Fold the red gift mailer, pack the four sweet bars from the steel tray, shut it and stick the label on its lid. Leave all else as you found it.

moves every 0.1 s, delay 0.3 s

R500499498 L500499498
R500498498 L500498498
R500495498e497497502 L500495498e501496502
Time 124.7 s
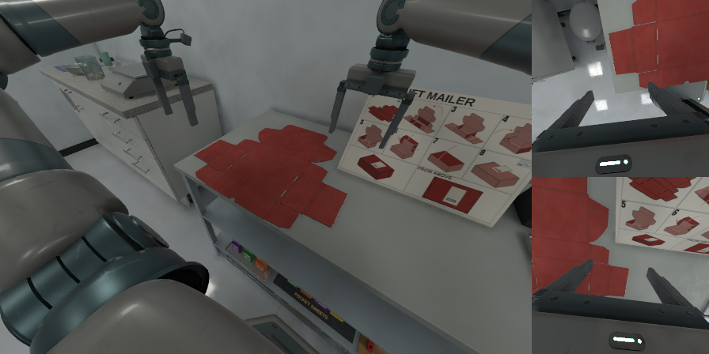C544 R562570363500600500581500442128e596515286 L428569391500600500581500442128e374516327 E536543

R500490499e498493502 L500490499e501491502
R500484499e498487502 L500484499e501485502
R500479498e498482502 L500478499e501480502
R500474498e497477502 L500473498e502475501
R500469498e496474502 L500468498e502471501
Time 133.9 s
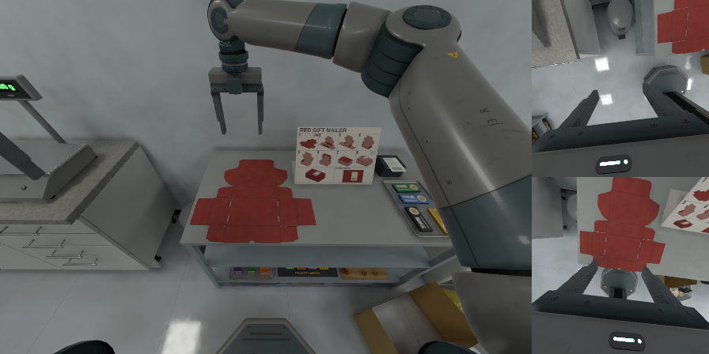C546 R482581375501600500600499501091e555519335 L353580324499600499600501501091e341516239 E500545

R556564494500500499488e550533501 L540565530501500500488
R557564495e548534499 L541565531501500500500
R557564496499500499487e546535497 L541565532501500500487
R557564496e544536495 L541565532
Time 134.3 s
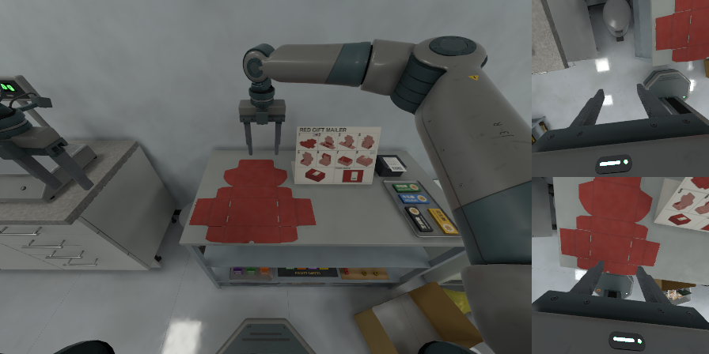C546 R499601374502600500600498501066e573527337 L365600334498600499600502501066e343515252 E500545

R556563495500500499488e543537493 L541565532502500500487
R556563495500500499500e541536491 L541565531
R556563495500500499487e539534489 L541565531502500501488
R557564495500500499500 L541565531
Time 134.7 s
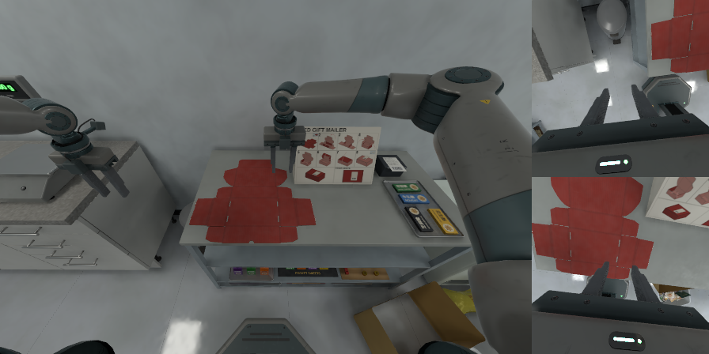C546 R516621373503600500600497501041e588538336 L377620344497600499600503501040e349514271 E500545

R556563495500500499487 L541565532501500501487
R552558496 L538560530
R548554496500500499500 L536555528e542530556
R543549496500500499486 L532550524501500500486e556516556
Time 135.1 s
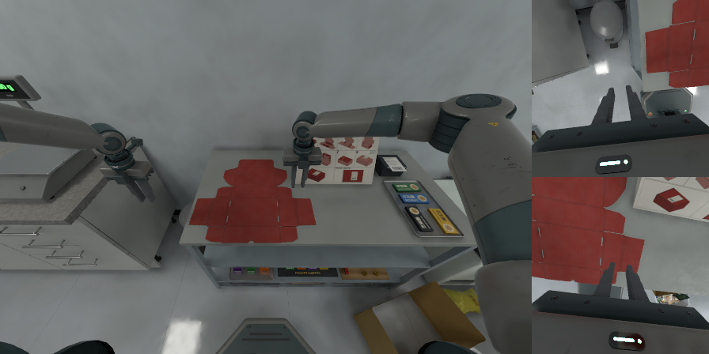C546 R533641372504600500600496501015e601548333 L389641353496600499600504501015e359518292 E500545

R540545496 L524538518e557505548
R537543497 L515522512
R534539497
R523527497501500499500
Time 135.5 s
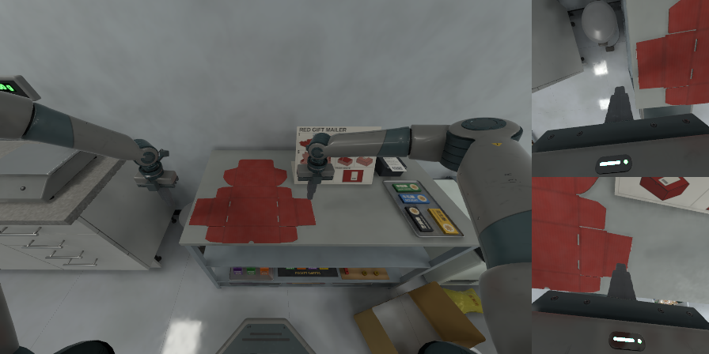C546 R548658371505600500600495501000e611558328 L399659362496600499600504501000e372527311 E500545

L500500499501500500500
R504505498 L499499499
hold
hold
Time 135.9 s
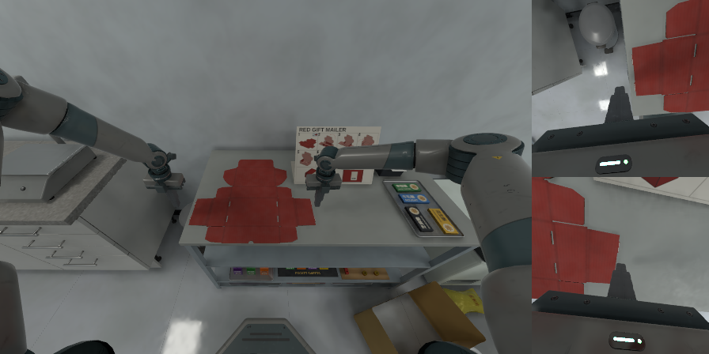C546 R557670370505600500600495501000e615565325 L402663364495600499600505501000e382526318 E500545

hold
hold
hold
R500498499 L500498498
R500497498 L500498497
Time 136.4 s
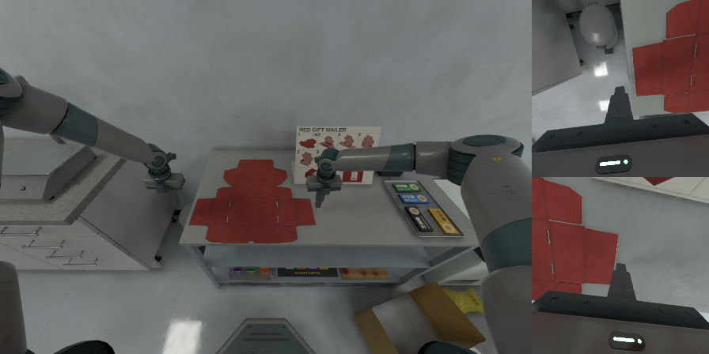C546 R558671370505600500600495501000e616566325 L402663364495600500600505501000e382526318 E500545

hold
hold
hold
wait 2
L500498499
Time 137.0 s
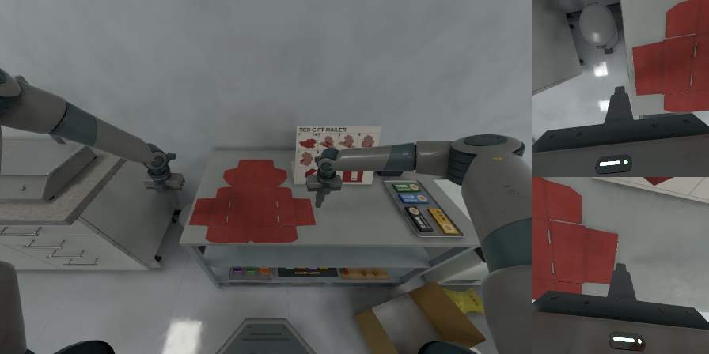C546 R558670370505600500600495501000e616566325 L402662364495600500600505501000e382526318 E500545

L499497499501500500500
L497494500
L494491500502500499500
L491488501503500499500
L488486501503500499500
L486483501504500499500e488491488
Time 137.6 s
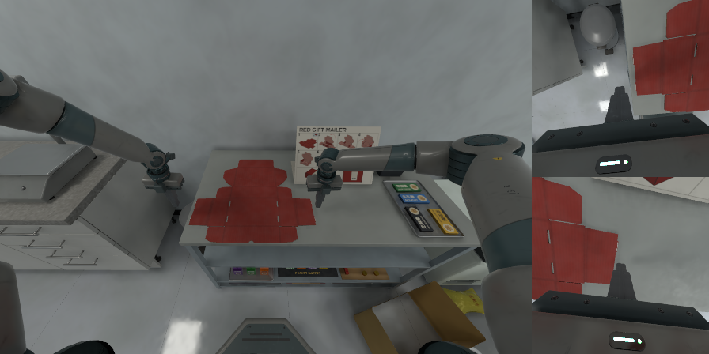C546 R558670370505600500600495501000e616566325 L401662364495600500600505501000e382525318 E500545

L485480501505501498500e486489485
L484477501506501498500e483487481
L482475500506501497500e481487478
L481473499506500497500
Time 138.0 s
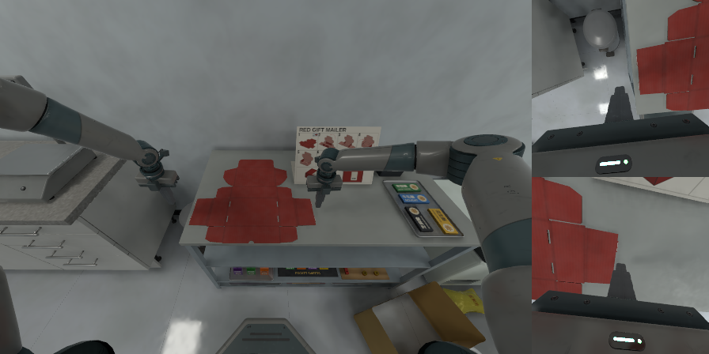C546 R558670370505600500600494501000e616566325 L397657365497600504600503501000e378523314 E500545

L480471499507500496500
L481470498508500496500
L482469497509501496500e474489466
L483469496509501495500e474490464
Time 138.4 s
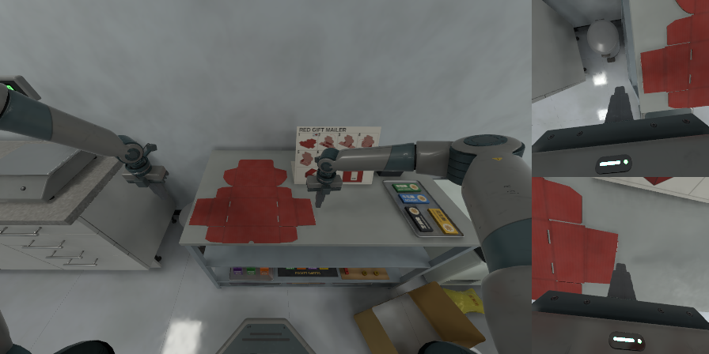C546 R558670370505600500600495501000e616566325 L392650365500599511600500501000e372518307 E500545

L484469495510502495500
L486468494510502494500
L489468493511503493500
L492468493512503493500e470503453
